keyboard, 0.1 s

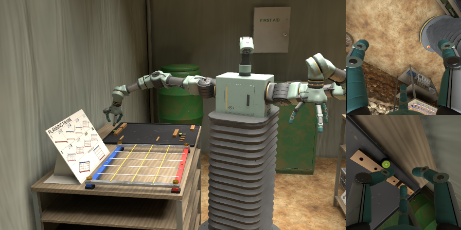R -419 663 2354, -25 91 34, -19 -39 90, 43, tips 0 -30 146, 26 15 146, -26 15 146. L 560 415 1396, 0 100 0, -86 0 51, 142, tips 0 82 147, 71 -41 147, -71 -41 147. Base. Camera 743, 0 26 97, 100 2 0

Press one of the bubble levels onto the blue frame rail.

R> d1 f4 x1
